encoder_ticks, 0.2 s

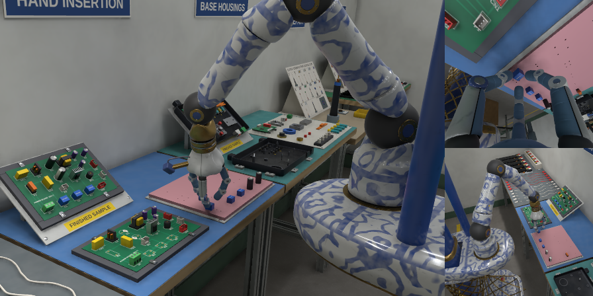R joints -58 37 -28 115 3 37 91, 420 172 40, 7 -26 -96, 48 -84 26, 26, tips 0 -20 147, 18 11 147, -18 11 147. Torso joints 510. Base. Camera -248 958 510, 60 -74 -31, -77 -64 5
1390,2469,1725,3355,2085,2467,3089,26,0,-20,147,18,11,147,-18,11,147,510,0,0,2048

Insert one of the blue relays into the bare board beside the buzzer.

1534,2421,1828,3384,2132,2426,2897,26,0,-20,147,19,11,147,-18,11,147,510,0,0,2048
